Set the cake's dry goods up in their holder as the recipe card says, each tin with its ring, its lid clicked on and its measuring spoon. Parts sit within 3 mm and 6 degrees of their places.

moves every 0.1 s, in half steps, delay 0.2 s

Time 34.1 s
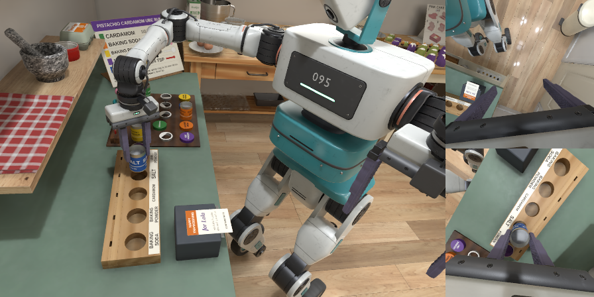C538 R452644414500600500420500440049e469567487 L576590318500600500565500424128e643553305

hold
hold
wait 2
R501502503
R501508503
R502510501
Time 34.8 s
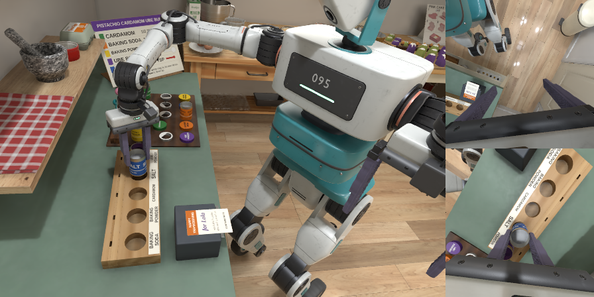C538 R452646414500600499420500440049e469569487 L576590318500600500565500424128e643553305

R500510500
R500510500
R500510500
R500510500
R500510500
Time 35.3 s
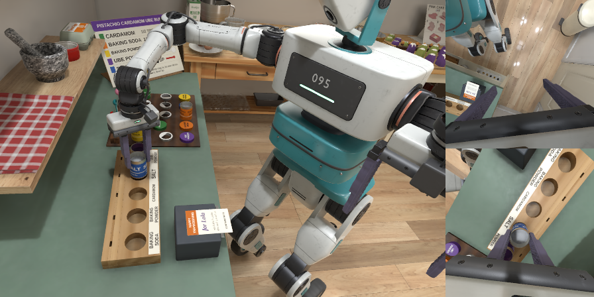C538 R452649414500600499420500440049e469570487 L576590318500600500565500424128e643553305

R500512500
R500512500
R500510500
R500510500
R500510500
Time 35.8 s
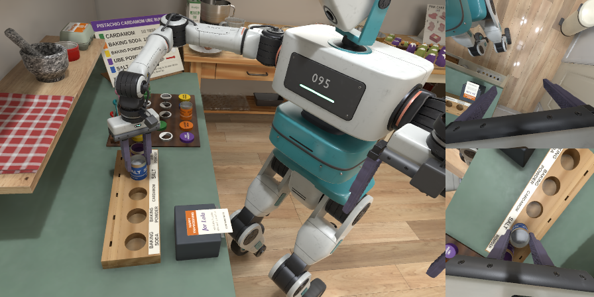C538 R452652414500600499420500440049e469571486 L576590318500600500565500424128e643553305

R500510500
R501510498
R501510498
R500510500
hold
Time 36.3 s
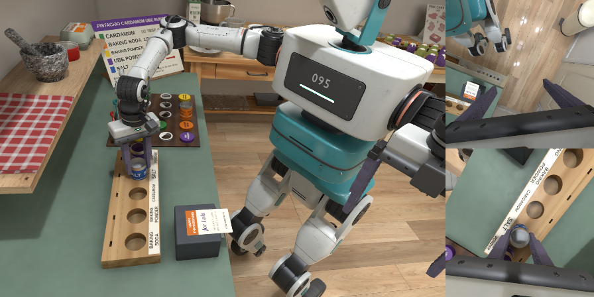C538 R452655414500600499420500440049e469572486 L576590318500600500565500424128e643553305

R500502500
hold
hold
R500502500500500500515
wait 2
R500500500
hold
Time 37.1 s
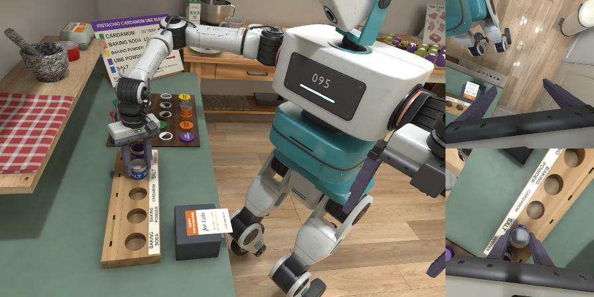C538 R452656414500600499420500440060e469573486 L576590318500600500565500424128e643553305

hold
hold
R499486502
R499470502
R499458506
R497454519
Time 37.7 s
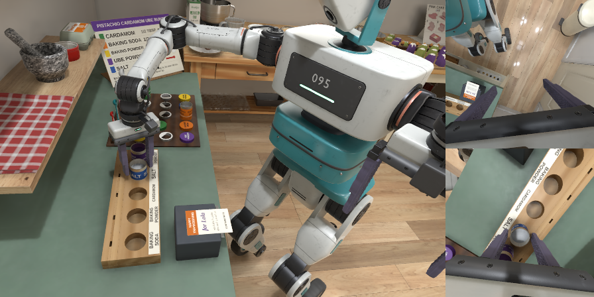C538 R452654414500600499420500440064e469572486 L576590318500600500565500424128e643553305

R491460549
R487470579
R484478595501502498500
R483484601
R482486603
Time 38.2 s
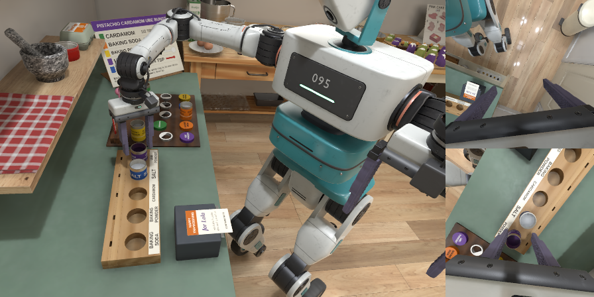C538 R450644427500600499420499440064e472569496 L576590318500600500565500424128e643553305

R482488603500502500500
R482490603
R481490605
R481492605503502499500
R481492605
